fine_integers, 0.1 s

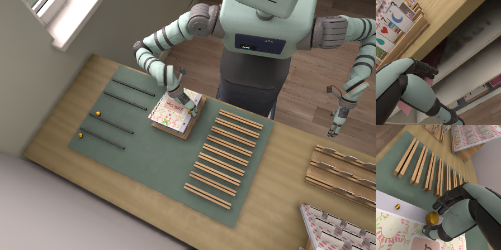R 415 -218 853, 0 0 -100, 54 84 0, 32, tips 13 17 104, 18 61 106, 3 61 105. L 287 384 720, -1 0 -100, -100 0 1, 81, tips 13 10 103, 18 -89 104, 3 -90 105. Base. Camera 837 -8 1832, -34 -19 -92, -26 96 -10
41483,-21823,85321,-8823,-30139,26,3151,1295,1696,10395,1760,6104,10560,325,6109,10508,28704,38358,72031,22180,-22165,-30,8060,1270,1032,10331,1783,-8904,10426,343,-8953,10525,0,0,0

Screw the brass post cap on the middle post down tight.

41577,-21820,85879,-8832,-30140,44,3056,1270,1791,10474,1744,6023,10571,335,6131,10504,28710,38363,72027,22183,-22168,-36,8060,1270,1032,10331,1783,-8904,10426,343,-8953,10525,-5,1,-4
